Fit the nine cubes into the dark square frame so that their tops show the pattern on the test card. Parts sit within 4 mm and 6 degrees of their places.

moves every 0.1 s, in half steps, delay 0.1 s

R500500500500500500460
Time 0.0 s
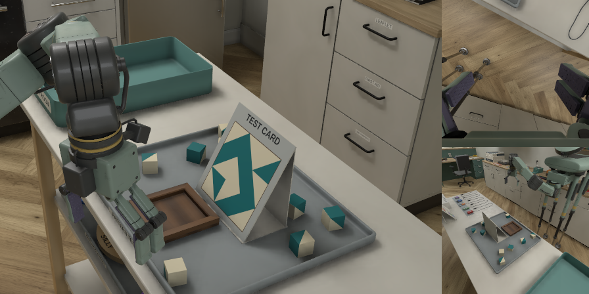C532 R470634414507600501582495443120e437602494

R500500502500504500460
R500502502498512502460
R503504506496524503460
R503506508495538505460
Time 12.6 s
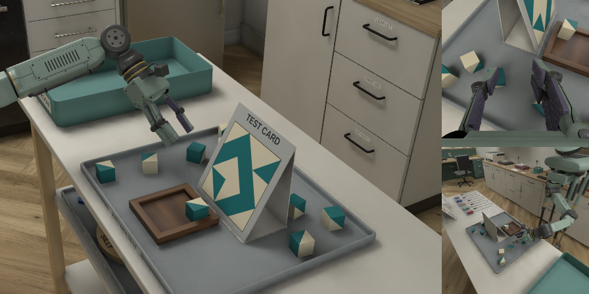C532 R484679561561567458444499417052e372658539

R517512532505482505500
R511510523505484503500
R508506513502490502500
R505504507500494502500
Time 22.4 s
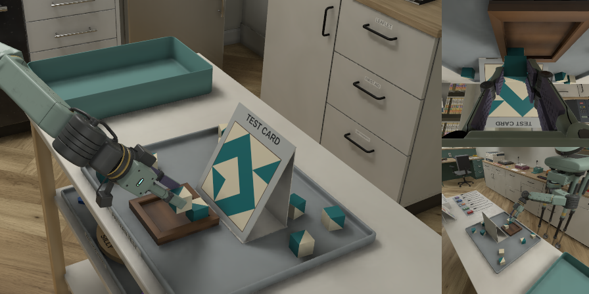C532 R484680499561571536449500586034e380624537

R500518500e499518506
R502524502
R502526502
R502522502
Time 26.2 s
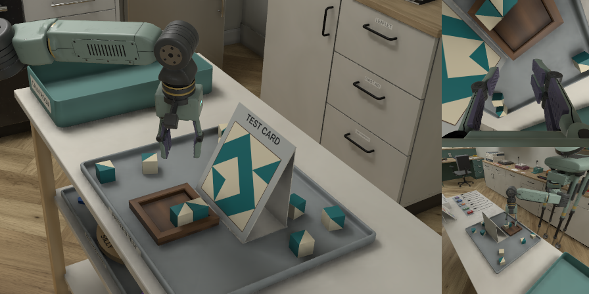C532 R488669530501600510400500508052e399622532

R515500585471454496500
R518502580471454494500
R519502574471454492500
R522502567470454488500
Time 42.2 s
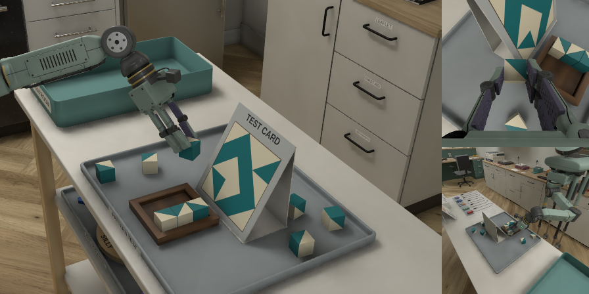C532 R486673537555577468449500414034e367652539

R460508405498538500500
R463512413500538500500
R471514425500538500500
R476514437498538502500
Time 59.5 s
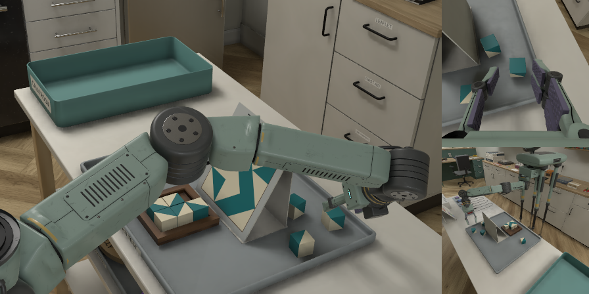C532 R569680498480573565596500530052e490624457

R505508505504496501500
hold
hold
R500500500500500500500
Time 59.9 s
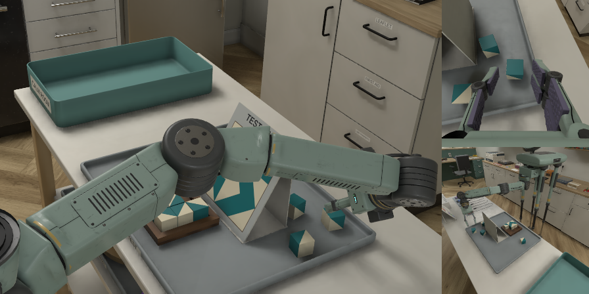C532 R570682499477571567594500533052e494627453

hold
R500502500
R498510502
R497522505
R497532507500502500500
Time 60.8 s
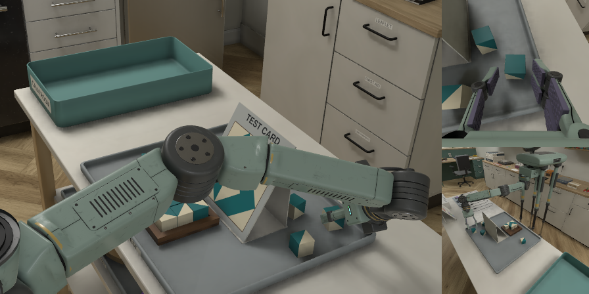C532 R569691501477571567595500532052e494631455

R498510502500500500460
R500504502500500500460
R500502502500500500460
hold
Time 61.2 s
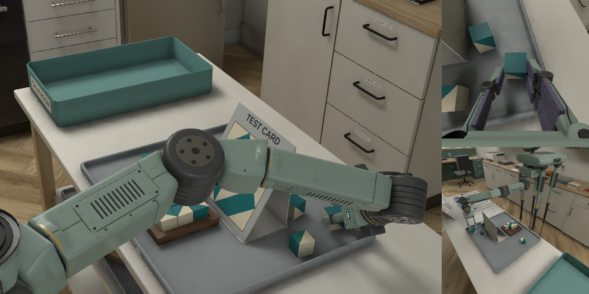C532 R569692501477571567595500532035e494633455

hold
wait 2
R498502500
hold
hold
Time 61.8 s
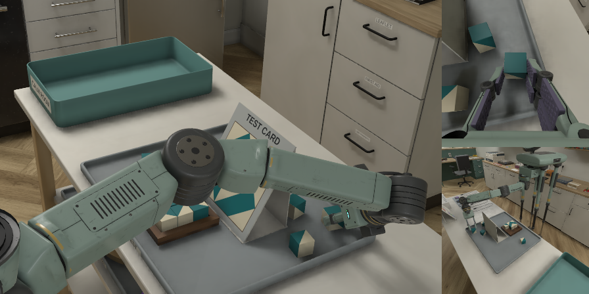C532 R569692501477571567595500532034e494633455

hold
R500492500
R500476500
R500452500
R500432500
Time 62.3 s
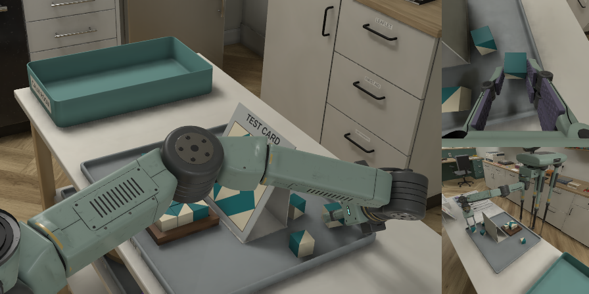C532 R569689501477571567595500532034e494631455

R500416500
R500404500
R498396500498500500500
R494388501494500499500
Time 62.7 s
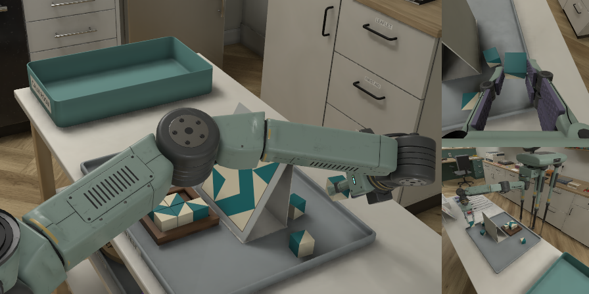C532 R568671501477571567595500532034e492623454

R483388507487498496500
R471390508478496491500
R459398512470494488500
R447410514466494487500
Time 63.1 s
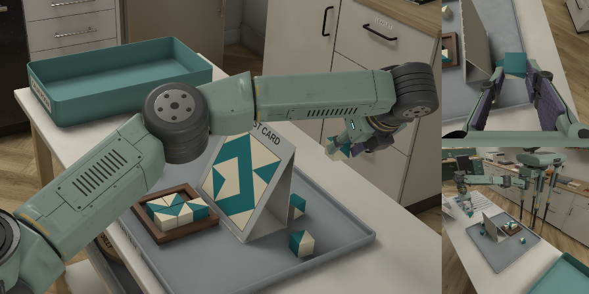C532 R563644503481582554594500534034e487609453

R436430516464496487500
R424448519464496487500
R410468521464494487500
R398486521463494485500
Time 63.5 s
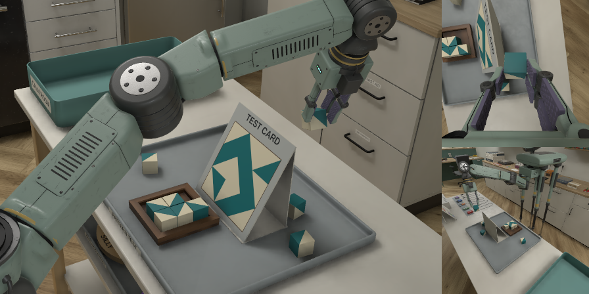C532 R549632506487594533593500537034e478604457

R390504522463494485500
R384516525463494485500
R380532526461494486500
R384546523461494486500
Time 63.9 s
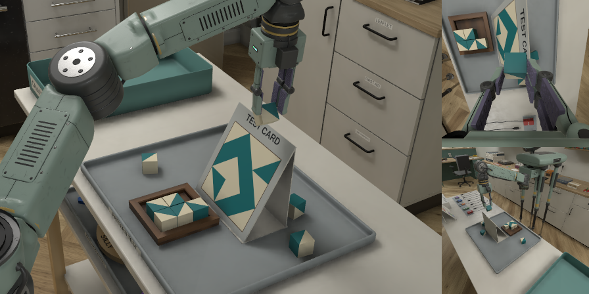C532 R525633511498600507591499541034e454604469

R390560522463494485500
R396568522463496485500e396552523
R408574520463496485500e411548513
R418578518465494483500e423546509
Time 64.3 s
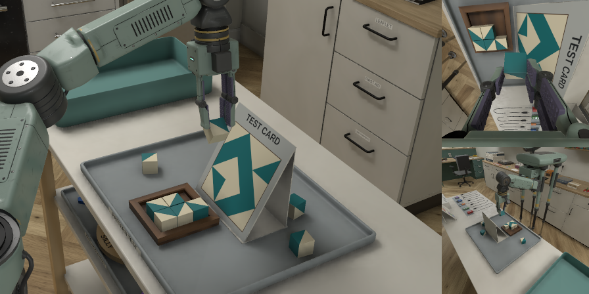C532 R502646516510597480590500544034e430614477

R426582517465494483500e434546504
R432582516465494483500e448550504
R441576513467496483500e464558505
R449570512469496482500e477568507
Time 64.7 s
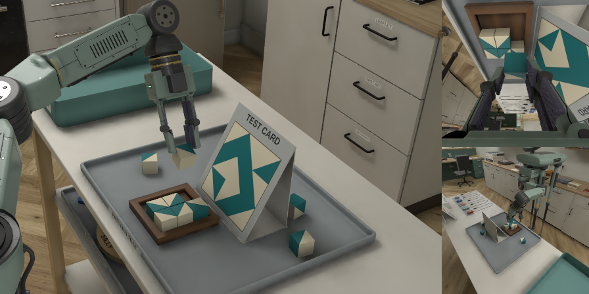C532 R486663520524587456588500548034e415625479

R461562510471496484500e491564507
R471552508476496487500
R479538505485498492500
R486524502491498495500
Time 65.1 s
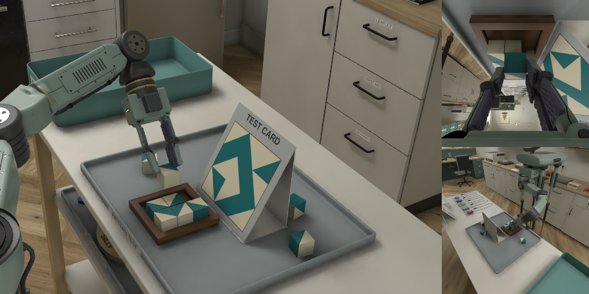C532 R478676522535573441586500551034e412638480

R494510501
hold
hold
hold
hold
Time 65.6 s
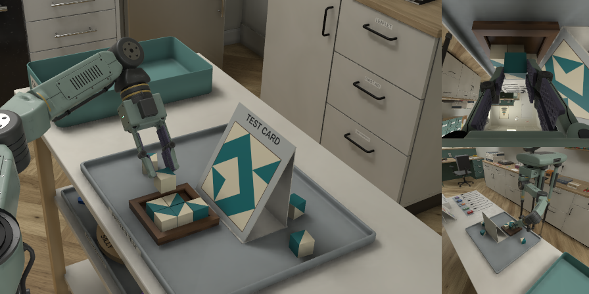C532 R477678522536571439586500551034e412641480

R500506502
R500512502
R500520500
R500524498
R502524498
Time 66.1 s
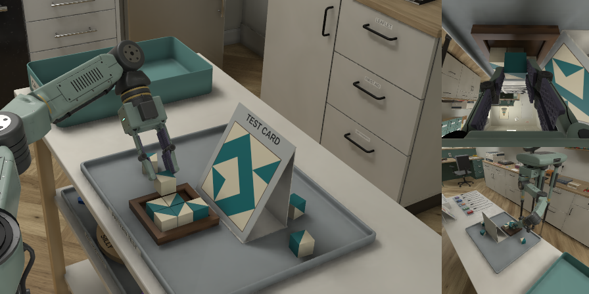C532 R477680522536571439586500551034e412642480

R502522498
R502520498
R500516498
R500512500
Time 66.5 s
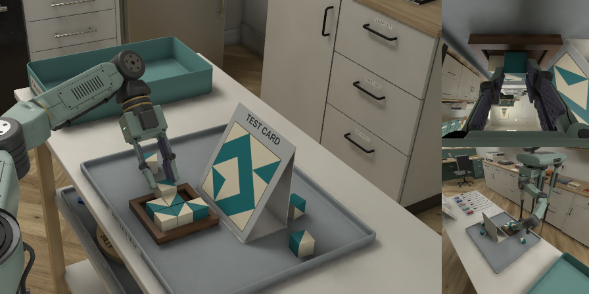C532 R477685522536571439586500551034e411645480

R500512500
R500512500
R498510500
hold
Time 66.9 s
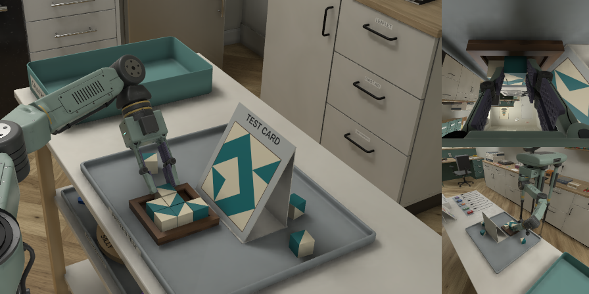C532 R477688521536571439586500551034e411646480

hold
R500500500500502500518
hold
R500500500500500500500
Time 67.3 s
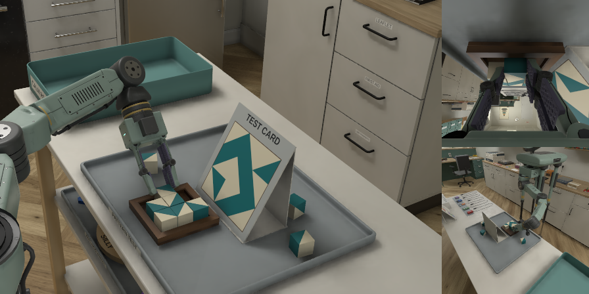C532 R477689521536571439586500551035e411646480

hold
hold
hold
hold
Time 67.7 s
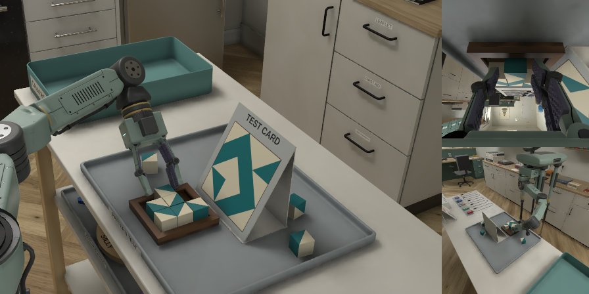C532 R477689521536571439586500551052e411646480

R500494500
R500486500
R500478502
R499472506502502502500
R496472517511506506500
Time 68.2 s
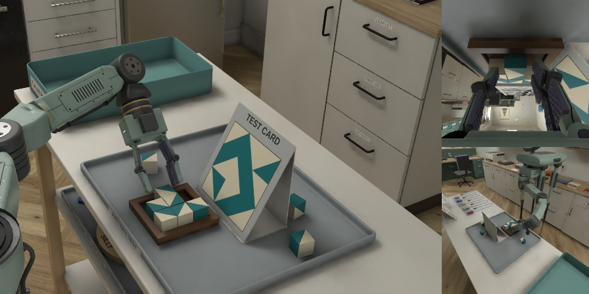C532 R477685522536571439586500551052e412644480

R494476529522512511500
R490484544531518516500
R484490559537522519500
R480496572543522518500
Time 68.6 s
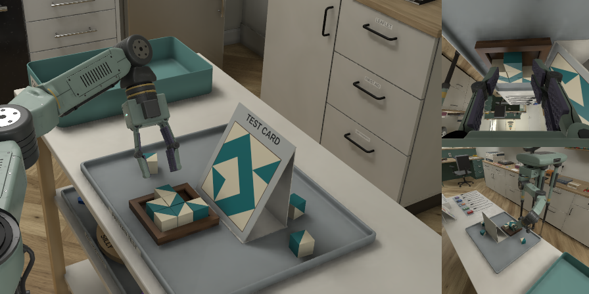C532 R476681528525581448590500543052e417637481

R477502576545522516500
R476506570545524516500
R481512561544524514500
R483516549540520510500
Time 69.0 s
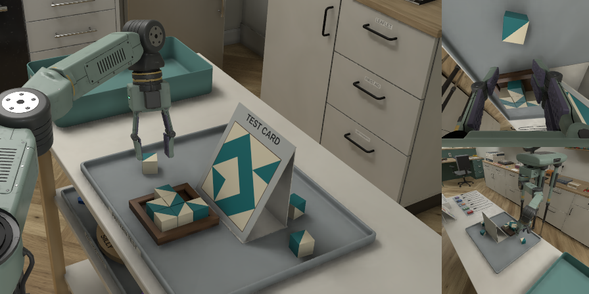C532 R471681543507596473596500527052e423630481

R487516536533516505500
R492512526525512502500
R494508515514508502500
R497504507
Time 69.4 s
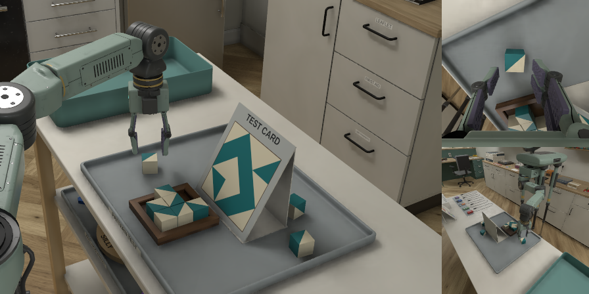C532 R468684551500600497599500515052e416628479

R500502502502500500500
R502500500502500500500
R500500500
hold
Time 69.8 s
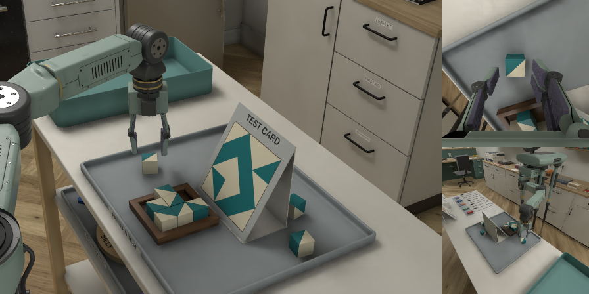C532 R468684552500600500599500513052e415627479

R500502500
R500508500
R500514500
R500520500
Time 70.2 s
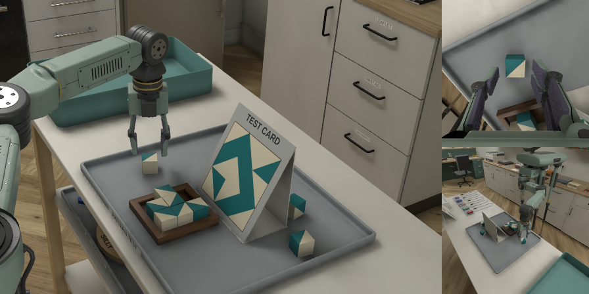C532 R468685552500600500599500513052e415628479

R500520500500500500460
R500514500500500500460
R500508500500500500460
R500504500500500500460
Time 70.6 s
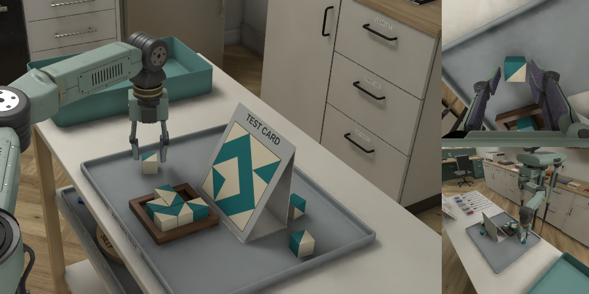C532 R468689552500600500599500513044e415629480

R500502500500500500460
hold
hold
R500488498500508500500
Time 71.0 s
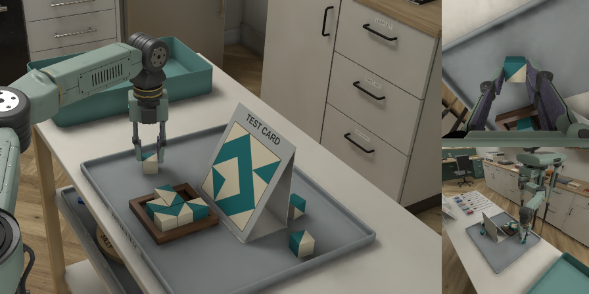C532 R468689552500600500599500513034e415630480

R499472496500516500500
R499452492500530500500
R500440488500544500500
R501438482500554500500
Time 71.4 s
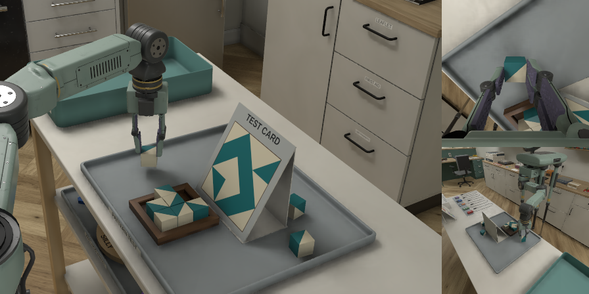C532 R468680551500600500600500491034e414625479

R503444479500558500500
R502460475498562500500
R502478471498562500500
R503492465500560500500
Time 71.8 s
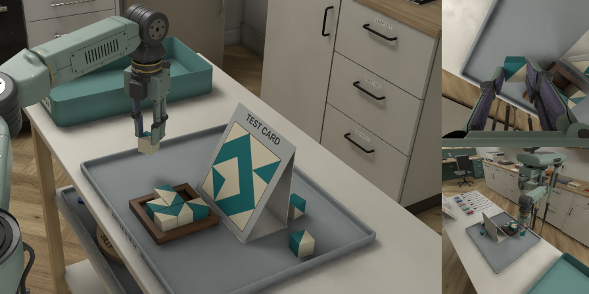C532 R468672546500600500589500454034e412622477

R504498461500560500500
R504500459498560500500
R503500455498560500500
R503500453498560500500
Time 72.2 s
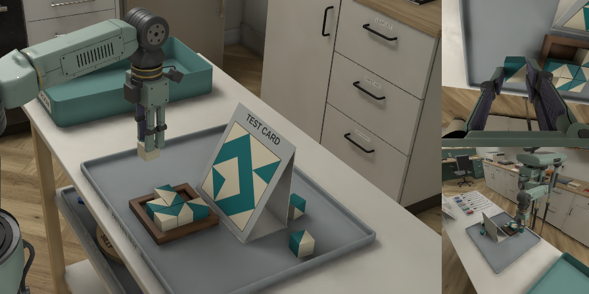C532 R469671536500600500554501416034e404621475

R503500453498560500500
R503500455498560500500
R504500459500560498500
R502500461500560498500
